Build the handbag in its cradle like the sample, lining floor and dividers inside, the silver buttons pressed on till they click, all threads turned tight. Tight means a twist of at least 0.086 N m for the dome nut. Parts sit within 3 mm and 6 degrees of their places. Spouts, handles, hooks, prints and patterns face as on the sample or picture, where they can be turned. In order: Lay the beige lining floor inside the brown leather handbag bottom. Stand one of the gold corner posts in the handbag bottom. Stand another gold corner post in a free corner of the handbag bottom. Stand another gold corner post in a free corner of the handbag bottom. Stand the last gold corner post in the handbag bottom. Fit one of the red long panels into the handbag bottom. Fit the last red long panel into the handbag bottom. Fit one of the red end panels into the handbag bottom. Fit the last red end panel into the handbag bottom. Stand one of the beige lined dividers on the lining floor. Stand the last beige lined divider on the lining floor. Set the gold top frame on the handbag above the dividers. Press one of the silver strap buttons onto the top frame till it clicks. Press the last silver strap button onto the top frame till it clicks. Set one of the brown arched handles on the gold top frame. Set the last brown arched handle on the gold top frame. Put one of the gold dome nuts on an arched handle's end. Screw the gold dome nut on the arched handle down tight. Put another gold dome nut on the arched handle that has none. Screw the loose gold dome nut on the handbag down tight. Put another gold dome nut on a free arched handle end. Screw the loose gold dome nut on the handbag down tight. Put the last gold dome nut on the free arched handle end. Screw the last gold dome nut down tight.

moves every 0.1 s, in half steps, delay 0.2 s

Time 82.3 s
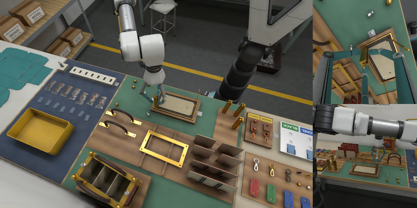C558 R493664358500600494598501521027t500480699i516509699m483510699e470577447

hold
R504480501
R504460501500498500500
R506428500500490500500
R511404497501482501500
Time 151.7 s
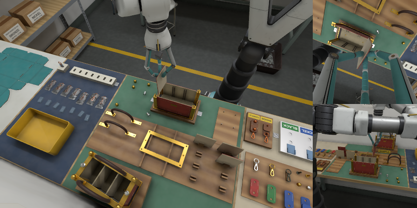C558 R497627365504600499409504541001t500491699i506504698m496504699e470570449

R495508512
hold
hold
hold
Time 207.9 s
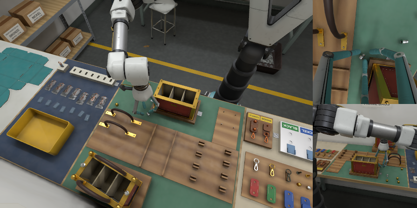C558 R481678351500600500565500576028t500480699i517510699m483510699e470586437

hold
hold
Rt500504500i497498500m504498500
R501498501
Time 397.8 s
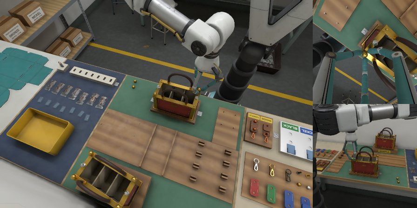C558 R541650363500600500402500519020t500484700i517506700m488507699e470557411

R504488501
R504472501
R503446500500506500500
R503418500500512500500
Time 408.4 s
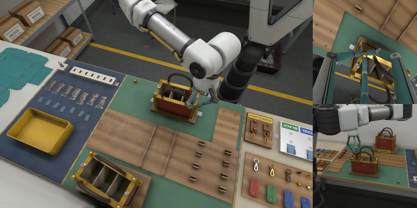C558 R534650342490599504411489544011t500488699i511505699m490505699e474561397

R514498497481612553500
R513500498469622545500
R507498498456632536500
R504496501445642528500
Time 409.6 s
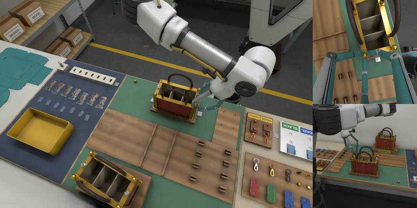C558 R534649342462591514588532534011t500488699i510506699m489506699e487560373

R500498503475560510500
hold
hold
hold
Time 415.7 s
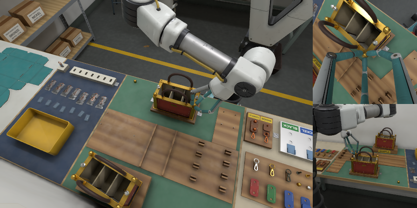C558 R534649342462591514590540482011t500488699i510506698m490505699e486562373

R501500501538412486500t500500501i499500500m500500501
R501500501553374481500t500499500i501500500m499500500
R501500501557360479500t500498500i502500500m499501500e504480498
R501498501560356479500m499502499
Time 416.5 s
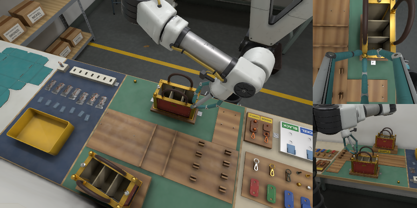C558 R534649342462591514557511581017t500485699i512507699m487507698e487558372

R503496500561356477500t500499500i501501500m499501501
R503496500561356477500i502501501e499484501
R501498501560354476500t500499500
R503498503560354476500t500499500
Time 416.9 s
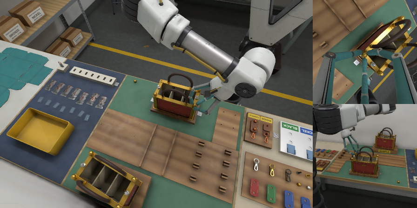C558 R534650342462591515491481598017t500485699i512507699m486507699e488557372

R501498501560354479500i501500500
R503496500560356479500t500499500m499501500
R503498500560356479500
R503498500561356477500e501482501
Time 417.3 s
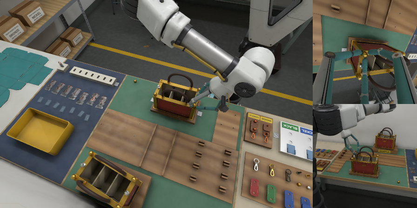C558 R534649342462591514419460542020t500483699i514508699m486508699e488554372

R501498501561356477500
R503498500561354477500
R504498501561354477500
R504498501561354477500
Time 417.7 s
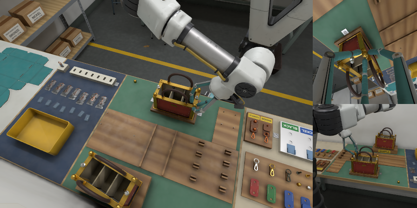C558 R534649342462591514411467468022t500483699i515508699m485509699e489552371

R503498500554370479500t500502500i498499500m502499500
R503498500524444492500t500504500i496498500m504498500e496494504
R503498500487530505500t500504500i496498500m504498500
R501498501458600516500t500501499i497499499m502499499
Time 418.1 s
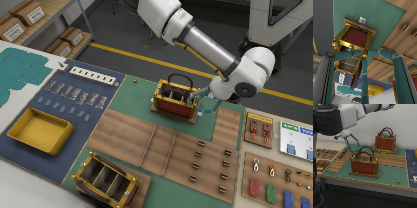C558 R534649342462591514460498408021t500483699i514508699m485509699e489551371

R501498501446632521500t500504498i493496497m507496497
R503498503440642521500i493496497e493506507
R503498503439644523500t500505499i492496497m506495498
R504498501439644523500t500505499i491497497m506494498
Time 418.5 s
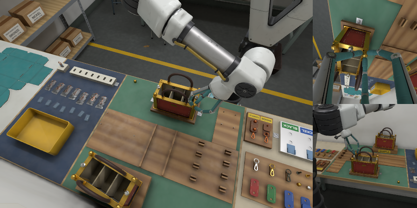C558 R534649342462591514429481432013t500487698i511505699m490507698e489552371

R504498501440644524500i489497496m506494497
R503498500439646523500i488498496
R501498501439646523500m506493497
R501498501439646523500m505493498e495508506
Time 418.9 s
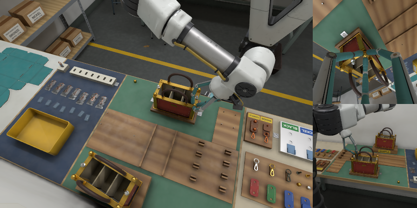C558 R534649342462591514409460511012t500488698i512505699m491508698e488554371

R503500503439646523500
R503500500440646524500
R503500500439646523500
R503500500439644523500
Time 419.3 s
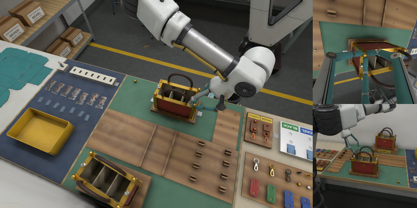C558 R534649342462591514445465576011t500488698i510506698m491507698e488555372

R501498501439644523500
R503500500440644524500i493498498m503494499e492514506
R503498500439646523500t500504498i494499498m502495499
R503500500439646523500t500505498i493498498m503495499
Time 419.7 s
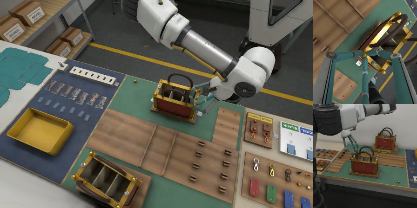C558 R534649342462591514531498595011t500487699i510505698m490506698e487558373

R501500501439646523500t500506498i492498497m504494498
R501500501439646523500i491497497m505493497e492514509
R501500501443638521500i492498498
R501500501458602516500
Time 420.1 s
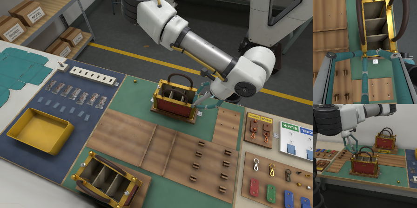C558 R534649342462591514583527549011t500488698i510505698m490506698e487560373

hold
Rm507495497
hold
hold
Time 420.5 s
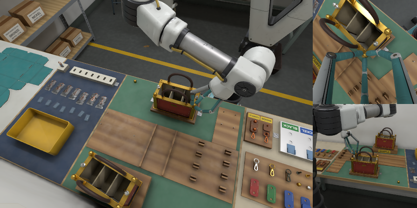C558 R534649342462592514590540485011t500488698i509505698m489505698e486562373

hold
R501500501520456493500t500503499i497499499m504497499
R501500501536412487500t500499500i499500500m500499500
R501500501553374481500i501500500m499500500
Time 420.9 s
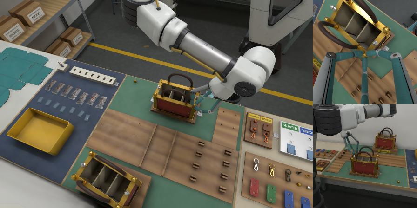C558 R534649342462591514590540482011t500488698i509505698m489506698e486562373

R503500500557360479500t500499500i502500500m499501500e500480500
R503500500560356479500
R503498500560354479500
R503498500561354477500
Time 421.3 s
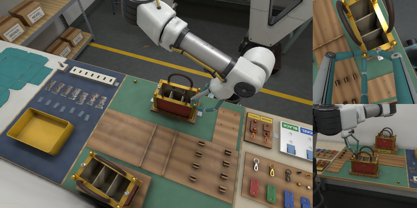C558 R534649342462591514583527549015t500486698i511506698m486506699e487559373

R501498501561354477500
R501498501561354477500i499499500
R504498501561354477500e500482500
R504498501561354477500i499500500
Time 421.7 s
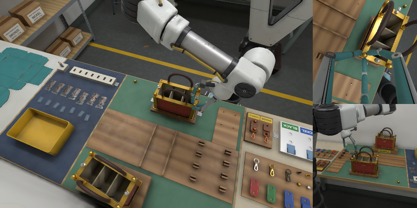C558 R534650342462591515532498595016t500486698i512506698m487506699e487558372

R504498501561356477500
R503498500558356478500
R503498500560356476500
R503498500560354476500e499488504
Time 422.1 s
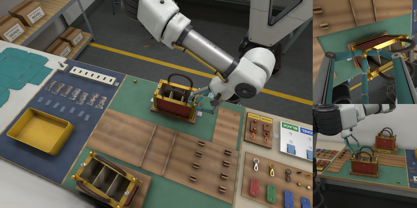C558 R534650342462591515453467582016t500486698i511507698m487506699e488555371

R503498503561354477500i499498499
R504500501561354477500
R503500503560354479500i499497499
R503498500560356479500e501484501
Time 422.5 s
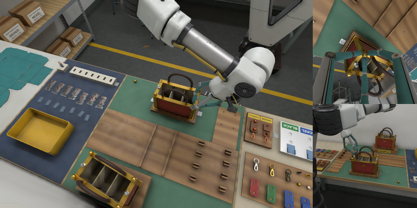C558 R534650342462591514409460511016t500486698i511507698m487506699e488553371

R501498501560356479500
R503498500561356477500
R503496500556368481500t500500501i503502501m501500500
R503498503525442490500t500502501i503503502m503499501
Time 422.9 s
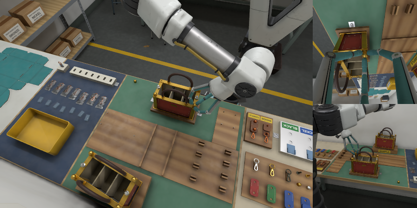C558 R534650342462591514429481432015t500486698i512506698m487506699e489551371

R503498503487528505500t500499500i501501501m501501500
R504498501458600516500t500504498i492496498m507497498e493504505
R503498500446632521500t500503499i493496498m505497498
R503498500440642521500t500503499i494497498m505496498
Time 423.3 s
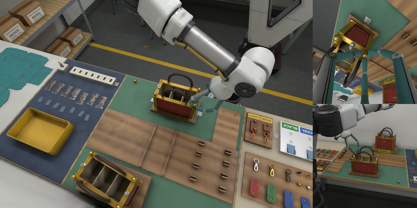C558 R534650342462591514465500406017t500486699i514508699m488507700e489551371

R503500500439644523500t500504499i494498498m505496498
R501500501439646523500i493498498m506494497e495508506
R501498501439646523500t500504499i492498498m507493497
R501498501439646523500i491499497
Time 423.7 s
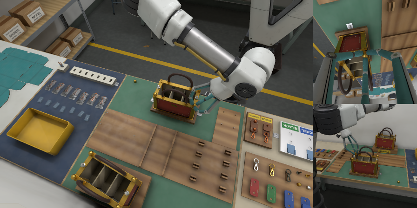C558 R534650342462591514414470459012t500488698i511505698m490508699e489553371

R501498501439644523500t500505499i490498497m506492497
R501500501439644523500
R503500503439646523500i491498497
R503500503439646523500e496512504
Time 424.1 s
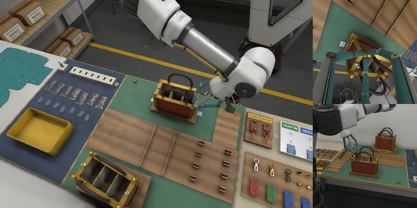C558 R534649342462591514424460552011t500488698i511505699m491508698e488554372

R503500500439646523500t500506498m504492498
R503500500440646524500
R503500500440646524500
R503498500439646523500t500504499i494500498m502495499
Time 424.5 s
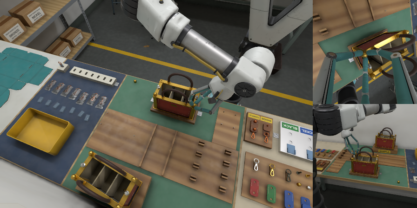C558 R534650342462591514492482598011t500488699i511505699m490506698e488556372

R501498501439644523500
R501498501439644523500t500505498i493499498m503495499e491514510
R501500501439646523500t500506498i492498498m504495499
R503500500439646523500t500506498i493497498m506494498
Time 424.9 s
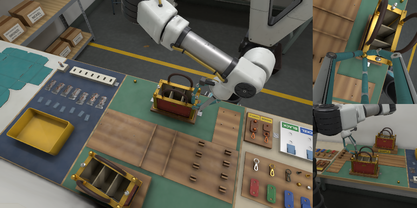C558 R534649342462591514558512581012t500487699i511506698m490506698e487559373

R503502500443638521500m507494497
R501500501458602516500t500506498e493512507
R501500501i493497498
hold
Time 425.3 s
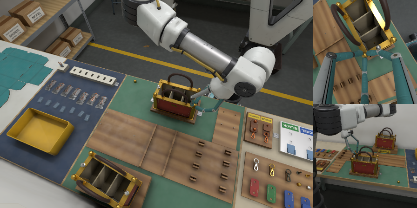C558 R534649342462591514592537509011t500488698i510506698m489505699e487561373

hold
hold
hold
R501500501517456494500t500503499i497498499m503498499
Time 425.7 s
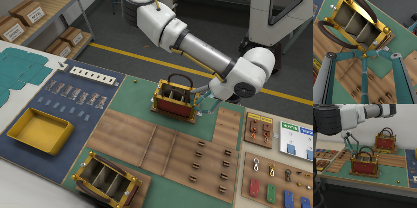C558 R534650342462591514590540481011t500488698i510506698m489506699e486562373

R501500501536412487500t500501500i500500501m501500500
R501498501553374481500t500499500i501501500m499501500
R504498501559360480500t500498500i501500500m499501500e503482497
R504498501560356479500i501500499
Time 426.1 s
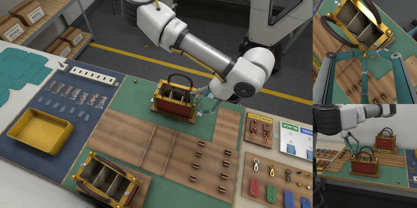C558 R534650342462591514592537510013t500487699i511507699m488505699e487561373

R504498501560356479500
R503498500561356477500m501501500
R503498500561356477500e500480500
R501498501561354477500
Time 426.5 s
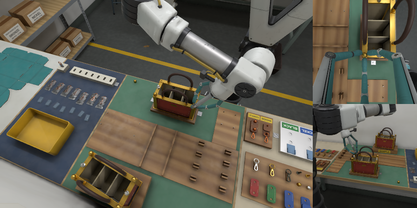C558 R534650342462591514558512581016t500485699i512507698m487506699e487558372

R503498500560354476500i501500500m499500500
R504498501560354476500
R503498500561356477500
R501498501560356479500e500486503
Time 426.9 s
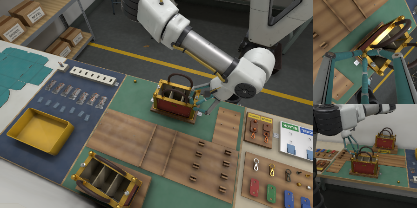C558 R534650342462591514492481598016t500485699i512507698m487507699e488556372

R503498500560354479500t500499500i501501501m499501500
R503498503560354476500
R503498503561354477500
R501498501561356477500t500499500i501500500e501488501
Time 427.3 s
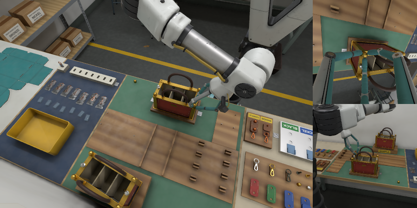C558 R534650342462591514424460552018t500485699i513508698m486507699e488554371

R503498500560356479500t500499501
R503496500560356479500t500499501
R503498500561354477500
R503498500561354477500i500501501
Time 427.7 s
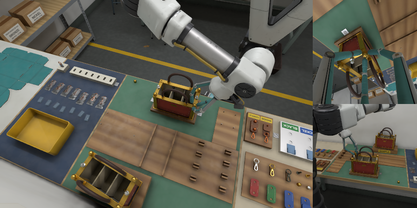C558 R534650342462591514414470459021t500483699i514508699m486508699e489552371

R503498500554368479500t500503500i499500501m501499501e499490504
R503498500524444492500t500505500i496498500m503498500
R503498503487530505500i496497500m504498500
R504498501460600515500t500504498i495497498m505497498
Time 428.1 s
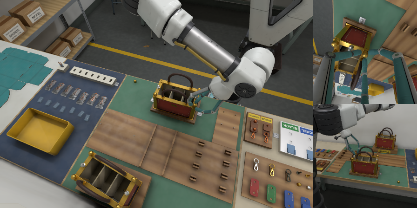C558 R534650342462591514460497408020t500484700i515509700m486508699e489551371

R501498501444632519500t500507497i489494496m509495496
R501498501442642522500t500507497i488495495m510494496e496506504
R503498500439644523500i490496497m508493497
R503498500440644524500t500505499i492497497m506494498
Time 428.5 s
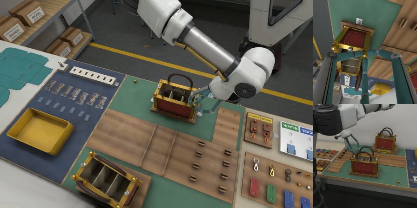C558 R534650342462591514436485425012t500488699i511506699m489507699e489552371

R503498500439644523500t500503500i493498498m504494499
R501498501439646523500m504494498
R501498501439646523500t500504499
R501500501439646523500t500505498i491497497m505493497
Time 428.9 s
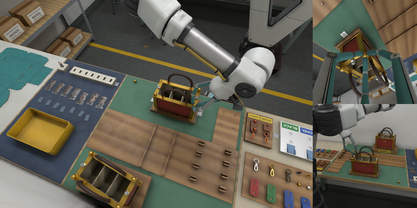C558 R534650342462591514408461500012t500488699i511506699m490507699e489553371

R501500501440646524500t500506498m506493497e493512505
R501500501440646524500t500507498i490495496m507493497
R501500501440646524500
R501500501439646523500m506494498
